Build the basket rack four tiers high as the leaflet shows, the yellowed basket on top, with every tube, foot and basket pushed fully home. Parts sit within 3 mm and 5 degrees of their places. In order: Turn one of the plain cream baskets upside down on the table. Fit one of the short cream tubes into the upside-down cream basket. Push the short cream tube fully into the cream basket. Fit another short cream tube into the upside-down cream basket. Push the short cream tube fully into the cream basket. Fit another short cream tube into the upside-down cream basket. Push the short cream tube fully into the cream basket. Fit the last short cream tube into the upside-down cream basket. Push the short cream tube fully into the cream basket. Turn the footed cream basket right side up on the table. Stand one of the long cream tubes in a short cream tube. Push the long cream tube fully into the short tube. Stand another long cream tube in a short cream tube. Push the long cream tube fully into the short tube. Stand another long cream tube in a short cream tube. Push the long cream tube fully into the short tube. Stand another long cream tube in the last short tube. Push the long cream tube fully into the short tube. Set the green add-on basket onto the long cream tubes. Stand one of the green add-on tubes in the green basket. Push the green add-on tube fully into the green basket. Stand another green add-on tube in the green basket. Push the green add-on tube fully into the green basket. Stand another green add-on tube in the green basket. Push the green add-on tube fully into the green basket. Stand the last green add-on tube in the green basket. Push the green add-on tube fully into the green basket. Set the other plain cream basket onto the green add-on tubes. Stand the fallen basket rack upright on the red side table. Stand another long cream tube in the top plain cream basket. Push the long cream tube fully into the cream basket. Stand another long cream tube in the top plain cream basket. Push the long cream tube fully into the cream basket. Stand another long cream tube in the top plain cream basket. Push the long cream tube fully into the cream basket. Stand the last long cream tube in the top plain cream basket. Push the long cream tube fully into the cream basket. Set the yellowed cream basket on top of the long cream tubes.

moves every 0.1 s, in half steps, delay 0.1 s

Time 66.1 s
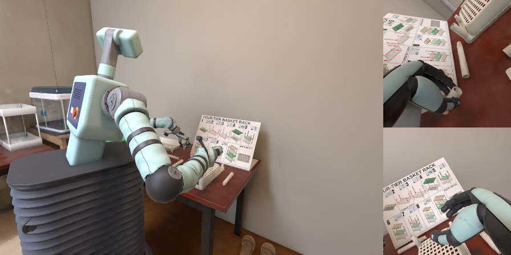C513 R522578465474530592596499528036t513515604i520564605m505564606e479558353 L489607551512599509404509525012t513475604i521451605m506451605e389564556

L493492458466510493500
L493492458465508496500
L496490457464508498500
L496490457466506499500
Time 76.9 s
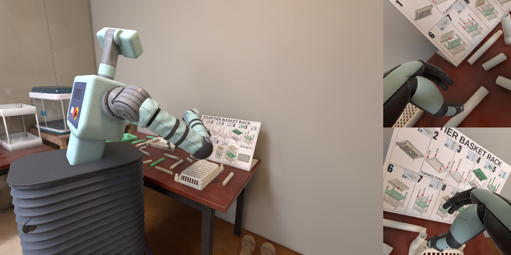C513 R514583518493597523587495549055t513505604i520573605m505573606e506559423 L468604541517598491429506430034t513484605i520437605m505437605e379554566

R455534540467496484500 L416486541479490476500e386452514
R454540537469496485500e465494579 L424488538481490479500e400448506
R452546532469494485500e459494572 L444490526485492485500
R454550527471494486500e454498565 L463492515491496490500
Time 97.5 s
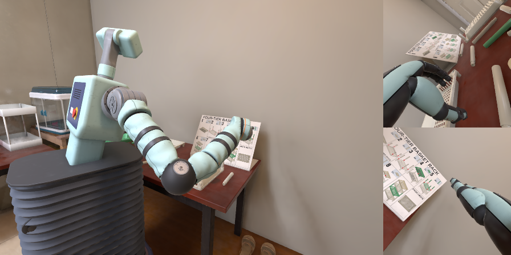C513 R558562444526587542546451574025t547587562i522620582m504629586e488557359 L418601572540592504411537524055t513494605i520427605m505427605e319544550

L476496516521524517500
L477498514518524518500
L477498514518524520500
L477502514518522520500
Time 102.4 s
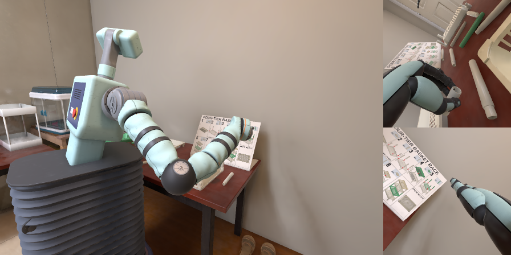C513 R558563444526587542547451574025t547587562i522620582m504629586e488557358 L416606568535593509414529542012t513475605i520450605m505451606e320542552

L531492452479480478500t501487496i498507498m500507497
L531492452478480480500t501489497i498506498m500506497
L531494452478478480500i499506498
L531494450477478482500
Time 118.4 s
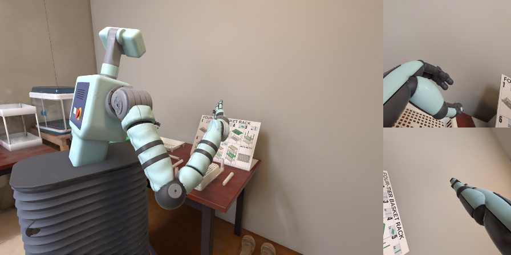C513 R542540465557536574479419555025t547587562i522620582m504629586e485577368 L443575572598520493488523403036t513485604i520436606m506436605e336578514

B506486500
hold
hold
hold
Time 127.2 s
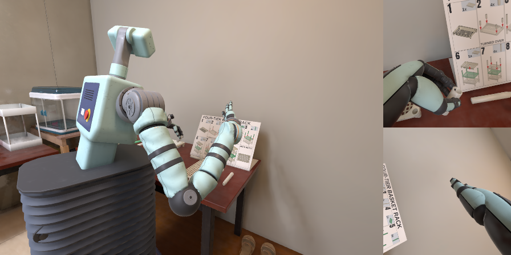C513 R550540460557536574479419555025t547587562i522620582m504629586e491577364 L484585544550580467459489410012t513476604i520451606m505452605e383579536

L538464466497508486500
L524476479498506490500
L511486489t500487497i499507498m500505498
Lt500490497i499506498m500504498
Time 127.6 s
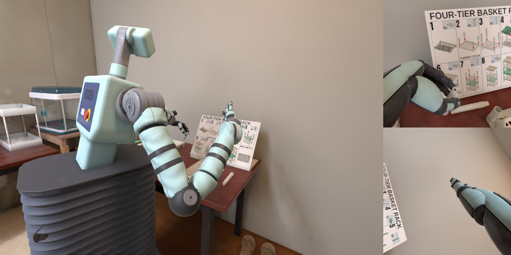C513 R550540460557536574479419555025t547587562i522620582m504629586e491577364 L492578538555575462453491412012t513476604i520451606m505451605e390578536

hold
hold
Lt501489497
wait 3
B501496500
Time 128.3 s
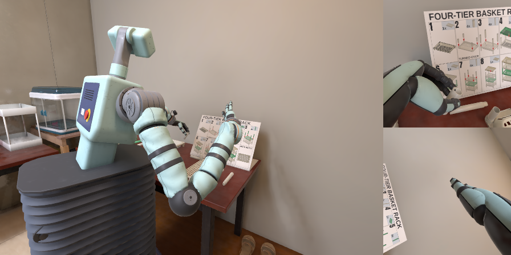C513 R550540460557536574479419555025t547587562i522620582m504629586e491577364 L492578537555574462452491413012t512476604i520452606m505451605e391578536

B504484500
B507470500
B509463500
B508466500
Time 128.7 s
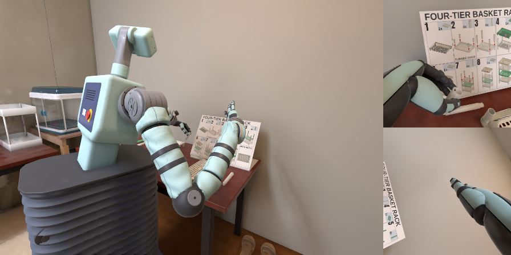C513 R554540457557536574478420555025t547587562i522620582m504629586e497577360 L497578534555574462452490413012t512476604i520452606m505451605e396578532

B505478500
hold
hold
L491498505
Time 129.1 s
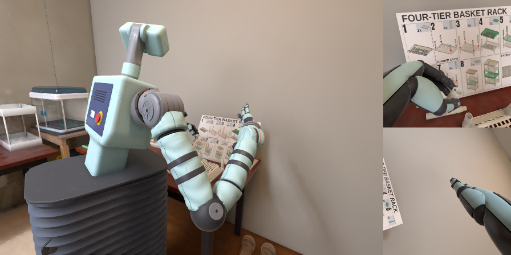C513 R564541449556536574479419555025t547587562i522620582m504629586e505577354 L507578526555575462453491412012t512476604i520452606m505451605e404578525

hold
hold
hold
hold
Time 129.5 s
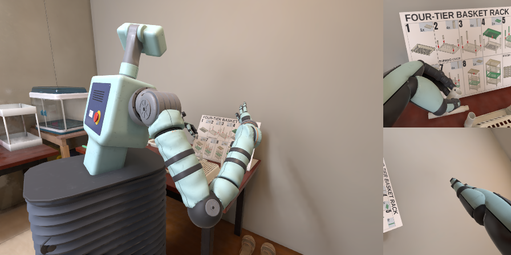C513 R563540450557536574479419555025t547587562i522620582m504629586e505577354 L506578527555575462452491413012t512476604i520452606m505451605e404578526

hold
L499502482496506500500
L504506458490512498500t502489497
L507512436484518498500
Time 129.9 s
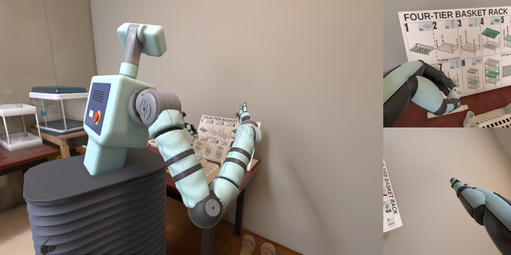C513 R563540450557536574479419555025t547587562i522620582m504629586e505577354 L506579525554574460451489414012t512476604i520452606m505451605e404579525

L509516420479524498500
L509516415477528497500t502488497
L508518412477528497500t502486496i499507498m500505498
L509518411477526497500t502485496m500506498
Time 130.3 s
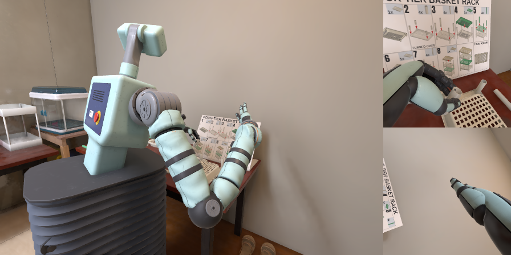C513 R563540450557536574479419555025t547587562i522620582m504629586e505577354 L508583506546565439435477427012t513476604i520452606m505451605e406582520

L508518412477526499500t502485495i498508497
L508518412477528499500m499507497
L510520413477528497500
L511520411477528497500
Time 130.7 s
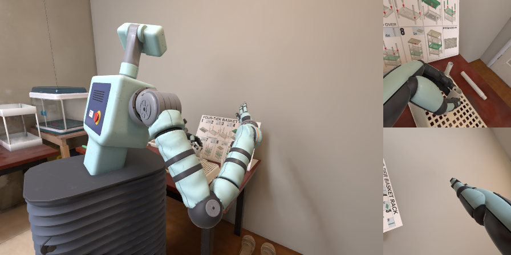C513 R563540450557536574479419555025t547587562i522620582m504629586e505577354 L510586488534554423423468444012t513476604i520451606m506451605e408584517

L511518411477526497500
L511518411479526498500
L510520413479526498500
L509522420479524498500e528508464
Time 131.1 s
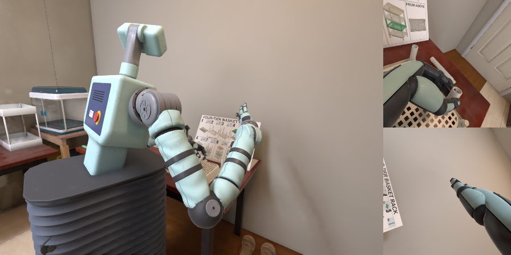C513 R563540450557536574479419555025t547587562i522620582m504629586e505577354 L512591468518539410414462467012t513476604i520451606m505451605e413585511

L508526428481522499500e530502475
L505530446486516498500e525494497
L501530466492510499500e518492508
L499524482496506498500e511492509
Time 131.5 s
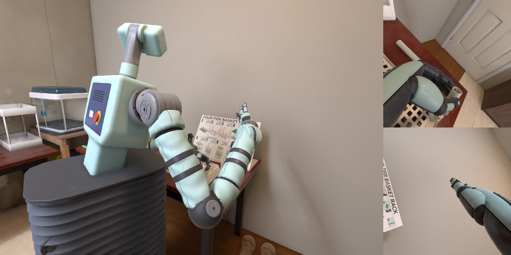C513 R563540449557536574479419555025t547587562i522620582m504629586e505577354 L514597452503526403409460487012t513476604i520451606m505451605e419586506

L499516493498502499500t501488497m500505498e508494508
L498508499t501490498i499506498e505496504
hold
Lt501489497m500504498
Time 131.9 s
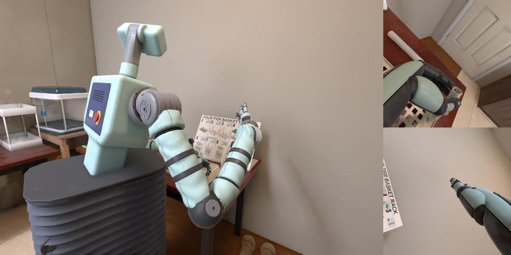C513 R563540450557536574479419555025t547587562i522620582m504629586e505577354 L514601449500524403409460490012t513476604i520451606m505451605e420585507

hold
L498498499
L501502498502502496500
L503508497505504493500
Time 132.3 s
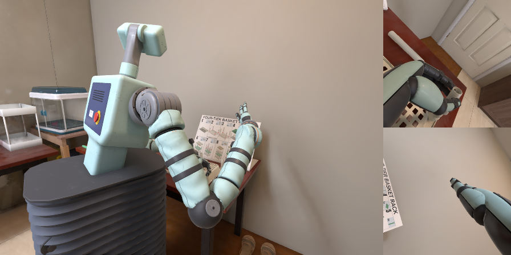C513 R563540450557536574479419555025t547587562i522620582m504629586e505577354 L514601450500524403409460490012t513476604i520451606m505451605e420585507

L501508498
L498508499
L496504500
L492500499
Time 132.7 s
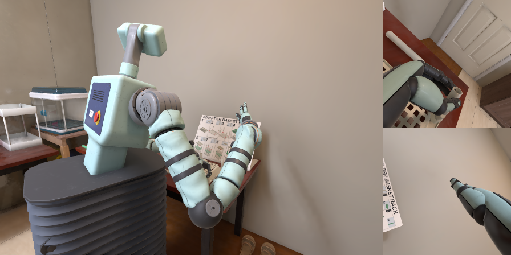C513 R563540450557536574479419555025t547587562i522620582m504629586e505577354 L515604449499526403408463491012t513476604i520451606m505451605e421585507

L491498501
L491498501499500497500
L487496499502500486500
L486496498503500473500
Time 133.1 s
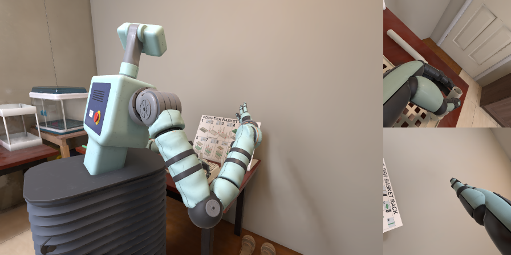C513 R563540450557535574479419555025t547587562i522620582m504629586e505577354 L514604449500526403407464491012t513476604i520451606m505451605e420585506

L484496498503500467500t501488497i499507498m499505498
L484496498503500467500t501486496m499506497
L486500498502500468500t501485495i499508497m499507497
L487502499503500473500m500507497e480508490
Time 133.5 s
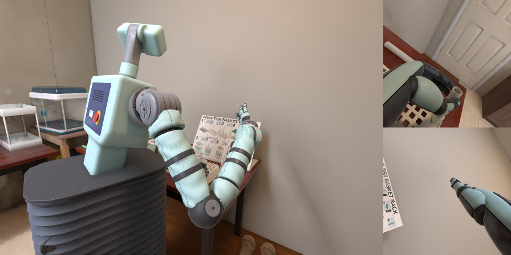C513 R563540450557535574479419555025t547587562i522620582m504629586e505577354 L511604449506528404402486490012t513476604i520451606m505451605e413588503

L491502501502500484500e492502503
L496504500501500492500e500498506
Le502498505
hold
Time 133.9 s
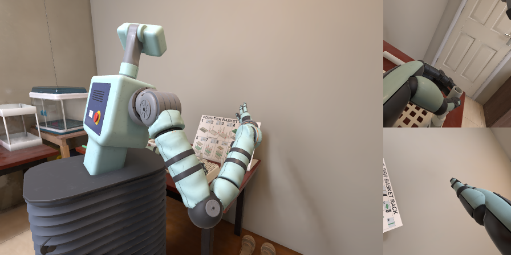C513 R563540450557535574479419555025t547587562i522620582m504629586e505577354 L510604449510528405401500490012t514475604i521451606m506451605e410589502

hold
hold
L500488500498500504500
L504476502497500507500
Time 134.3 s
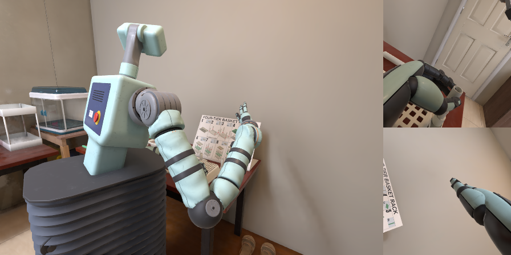C513 R563540450557536574479419555025t547587562i522620582m504629586e505577354 L510604449510528404401500490012t514475604i521451606m506451605e410589502

L508478501493500517500t500488497m499506498
L513488501490500524500t500490498i498506498m499505498
L514496502490500528500
L513498501490500528500
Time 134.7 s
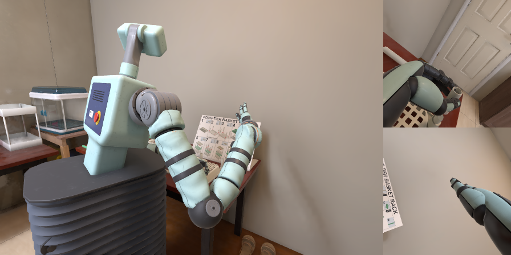C513 R563540450557535574479419555025t547587562i522620582m504629586e505577354 L512601449506523403402485490012t512476604i520451606m505451606e414587506

L509498499492500520500t501489497m500505498
L504498500495500513500
L502496501
L500496500499500502500
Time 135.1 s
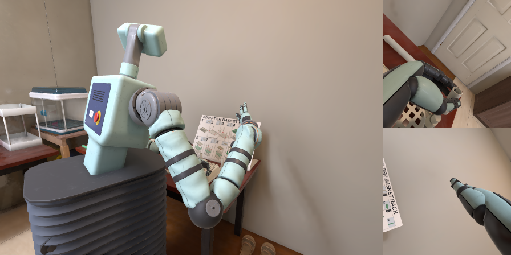C513 R563540450557536574479419555025t547587562i522620582m504629586e505577354 L514601449503519402405470491012t512476604i520451606m505451605e419585509

hold
hold
L497500501510502506500
L499502502520506515500
L501502503520504515500
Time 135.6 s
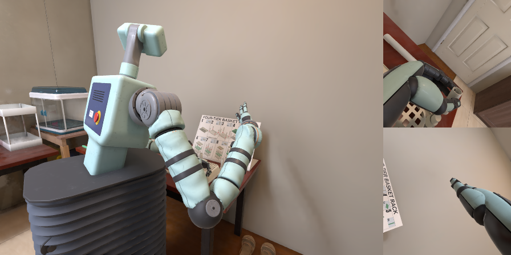C513 R563540450557536574479419555025t547587562i522620582m504629586e505577354 L514601449502521402406468491012t512476604i520451606m505451606e420584510

L499500502515504511500
L498502499508502506500
L498506499t502489497
L494504500
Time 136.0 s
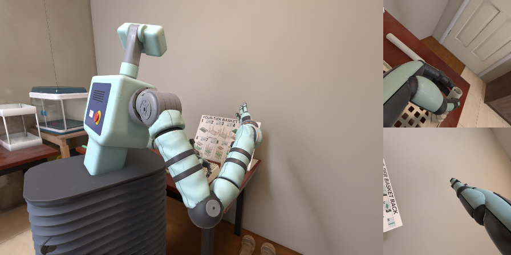C513 R563540450557536574479419555025t547587562i522620582m504629586e505577354 L515603449497532405408461490012t512476604i520451606m505451606e424581514

L492500499
L492498499
L491498501501502498500
L487496501502502486500
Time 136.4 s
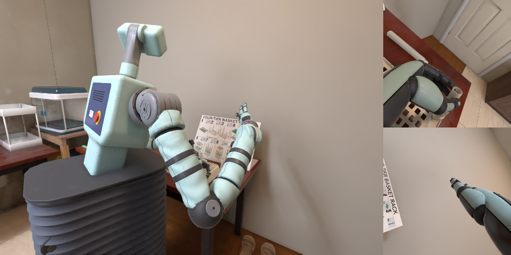C513 R563540450557536574479419555025t547587562i522620582m504629586e505577354 L513604449497532405409461489012t513476604i520451606m505451605e423581513

L485494500503500473500
L484496498503498467500
L484498498503500467500t501487496i499507498m500506497
L486498498504500469500t501485496
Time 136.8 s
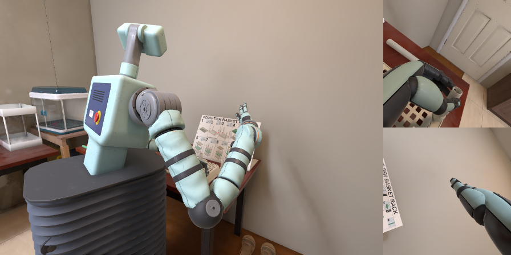C513 R563540450557535574479419555025t547587562i522620582m504629586e505577354 L511604449503534406403477489012t513476604i520451606m505451605e417584512

L487500499503500473500t501485495i498508497m500507497
L492502499501500483500
L496504498501500492500
hold
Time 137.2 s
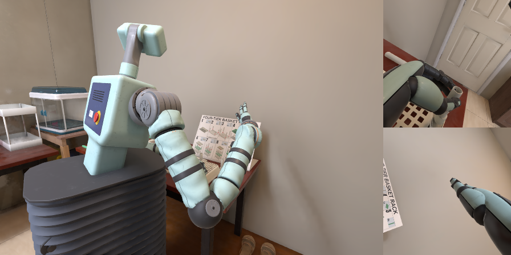C513 R563540450557535574479419555025t547587562i522620582m504629586e505577354 L509604449510535407401497489012t514476604i520451606m506451605e412586509

hold
L497488492503502499500
L493474484506506496500
L487464473511512489500t500488496i499507497m499506497
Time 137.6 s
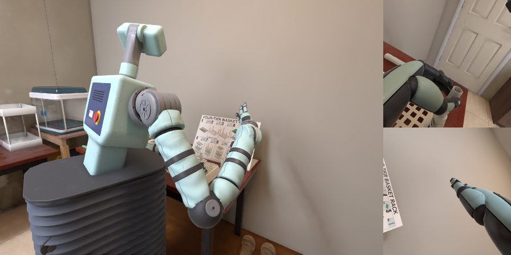C513 R563540450557536574479419555025t547587562i522620582m504629586e505577354 L509603448509536407401498489012t514475604i520451606m506451605e412586509

L483460463516516487500t500489497i499506498m499505497
L483466456519518484500
L485476457522520483500t500487496i499506498
L484482459522522483500t500489497m500505498
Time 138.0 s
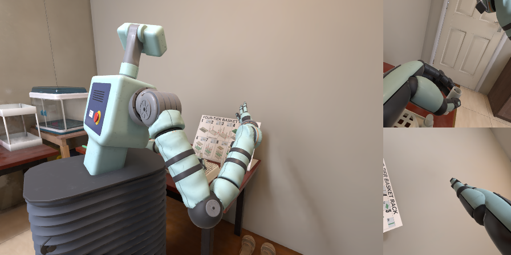C513 R563540450557535574479419555025t547587562i522620582m504629586e505577354 L506597441503546411400508501012t513476604i520451606m505451605e414586510

L486484460523522481500
L489486463523522481500i499505498e530492495
L490488468523522481500
L491492470523522481500
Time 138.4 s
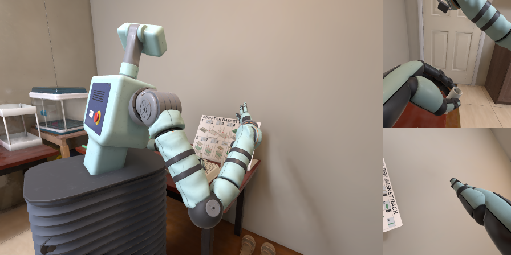C513 R563540450557535574479419555025t547587562i522620582m504629586e505577354 L503594432497561421404520519012t512476604i520452605m506451605e420584509

L492492473523524481500
L495494476523524481500
L498496480523522481500
L499498482522522483500
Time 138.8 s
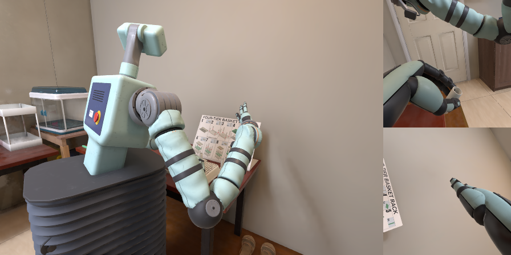C513 R563540450557536574479419555025t547587562i522620582m504629586e505577354 L502594426494575434413528540012t512476604i520451605m506451605e428581510

L500500485522522483500
L503500488523522481500
L506502492523522481500
L507504494521522481500
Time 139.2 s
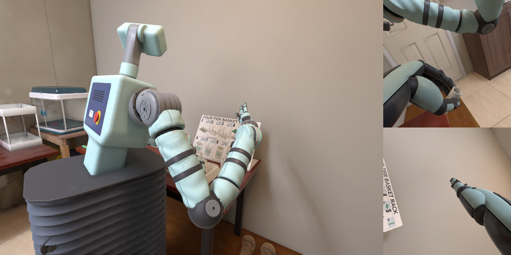C513 R563540450557536574479419555025t547587562i522620582m504629586e505577354 L503595423495586450425530559012t512476604i520451605m506451605e436576510

L510504498521522481500t502489497i499505499
L511504500522522483500
L514506503524524484500
L517508507523524481500
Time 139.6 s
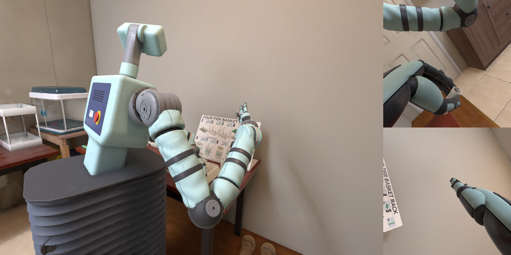C513 R563540450557536574479419555025t547587562i522620582m504629586e505577354 L505597423501594465441528576012t513476604i520451606m506451605e444571511

L518508509523522481500
L521508513522522483500i499506498e526480494
L523510514522524483500
L525512517522524483500
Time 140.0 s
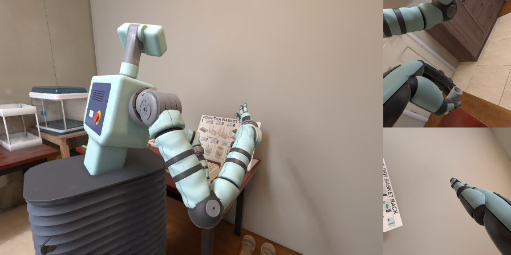C513 R563540450557536574479419555025t547587562i522620582m504629586e505577354 L510600426509598482459520589012t513476604i520451606m506451605e451565510

L527512520522522483500t501487497i498507498m499506498
L529514523522522483500t502486496i498507497m499507497
L529516523521520485500t502485495i498508497
L527524520518516488500t501487496i499507497
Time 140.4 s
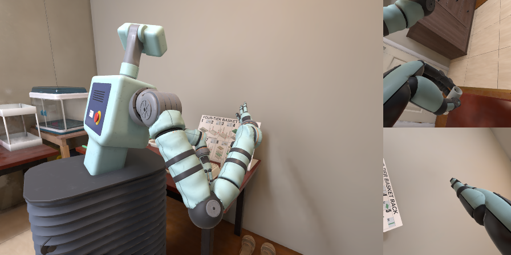C513 R563540450557536574479419555025t547587562i522620582m504629586e505577354 L518604431520598497480507598012t513476604i520451606m505451605e457559508

L521534517514514488500t501485495i499508497
L512538512509508493500
L504538506503504497500
L499534502501502498500
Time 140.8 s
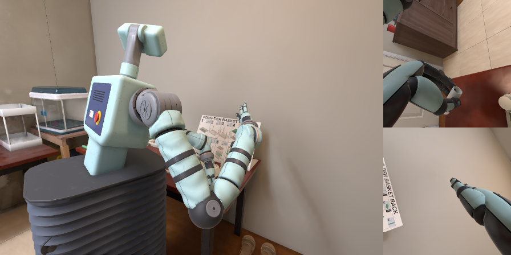C513 R563540450557536574479419555025t547587562i522620582m504629586e505577354 L523612435526596504489499599012t513476604i521451606m505451605e458561505

L499526502501500498500t501490497i499505498m500505498
L497516501
L498506499
L498500499
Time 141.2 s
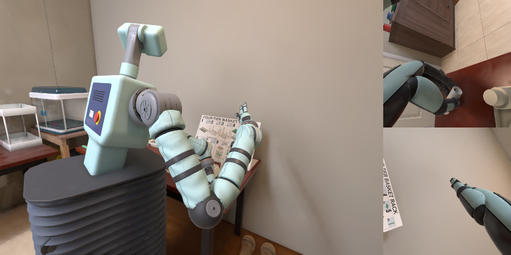C513 R563540450557536574479419555025t547587562i522620582m504629586e505577354 L523618435527596504490499599012t513476604i521451605m506451605e457562503

hold
hold
hold
Rt503499501i500499501
Rt516484509i500492508m500495505
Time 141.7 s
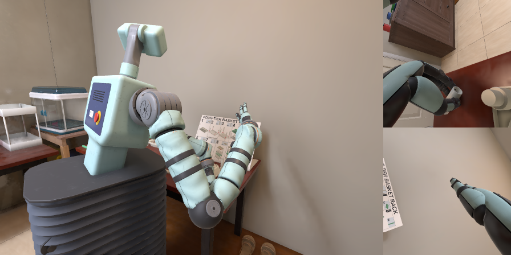C513 R563540450557536574479419555025t547587562i522620582m504629586e505577354 L523618435527596504490499599012t513476604i521451605m506451605e457562503

Rt518460525i499486514m501482514
Rt500437536i498474519m501473517
Rt464424533i498479514m501468513
Rt454439519i499484509
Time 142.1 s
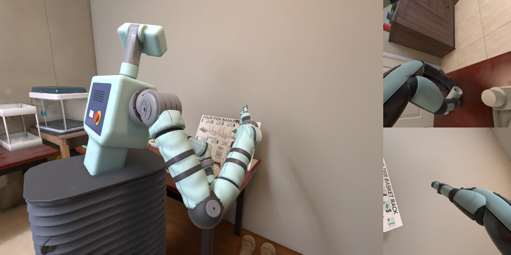C513 R563540450557536574479419555044t564552585i521606595m505612599e505577354 L523618435527596504490499599012t513476604i521451605m506451605e457562503

Rt464464504i500493503
Rt482482498
hold
Rt494506500i500491501m500493500 Lt501495499i499503500m500503499
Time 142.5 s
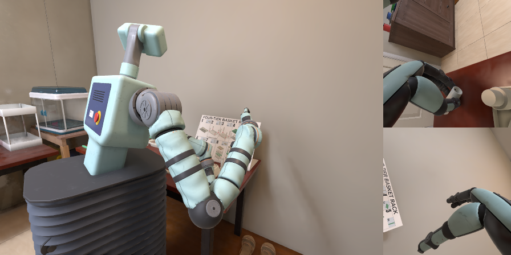C513 R563540450557536574479419555081t519493604i520590604m505591605e505577354 L523618435527596504490499599012t513476604i521451605m506451605e457562503

Rt496513500i500486501m500488500 Lt501500500i500501500m500501500
Rt497513500i500487500m500487500 Lt500501500i500499500m500499500
Rt499505500i500495500m500489500 Lt500501500i500498500m500498500
Rt499503500i500497500m500495500 Lt500501500i500497500m500497500
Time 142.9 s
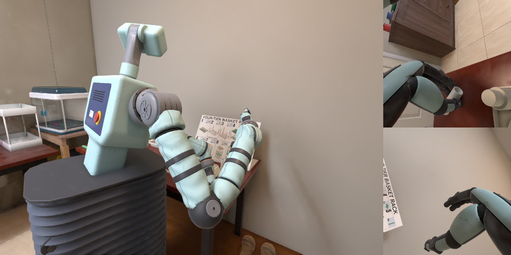C513 R563540450557536574479419555063t513502604i520576605m505580605e505577354 L523618435527596504490499599015t514478604i521451606m506451606e457562503

Rt500504500i500498500m501500500 Lt500502500i500497500m500497500
Rt500509500i500495500m500499500 Lt499508500i500489499m500489500
Rt500501500i500499500 Lm500489500
Rt500498500m500498500 Lt499504500i499492500
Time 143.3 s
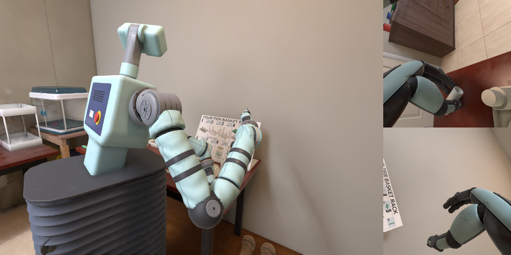C513 R563540450557536574479419555054t513507604i520573605m505575605e505577354 L523618435527596504490499599022t513480604i521446606m506445606e457562503

hold
Lt500499500
Lm499500500
R492496510499496497500
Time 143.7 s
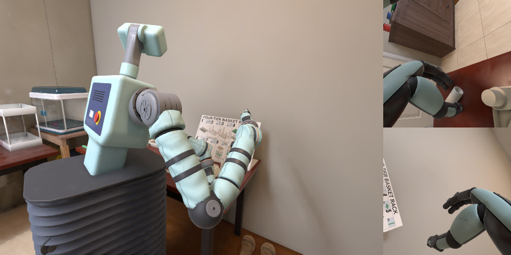C513 R563540450557536574479419555054t513506604i520573605m505573605e505577354 L523618435527596504490499599034t513484604i520437606m506437606e457562503

R480496527496490494500
R466496546493484491500
R449496566490476487500
R442498573487472484500 L495488502
